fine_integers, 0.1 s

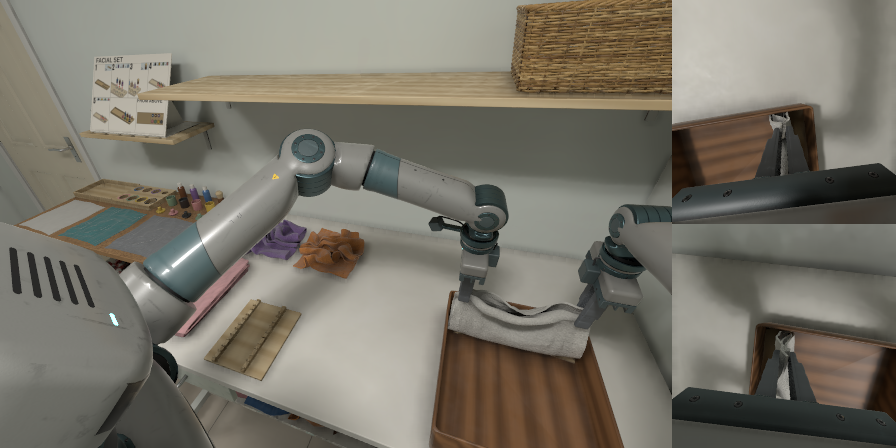R 811 -217 964, 13 6 -99, -89 -42 -14, 16. L 710 -5 964, 13 6 -99, 89 42 14, 10. Base. Camera 144 -211 1533, 55 63 -54, 72 -69 -7
81059,-21680,96448,-25518,16154,-1143,1562,71036,-483,96445,16358,25876,1861,985,0,0,0

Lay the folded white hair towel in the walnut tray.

79990,-22262,93697,-25267,16002,-1302,967,69846,-964,93621,16259,25725,2176,566,-3,4,-3
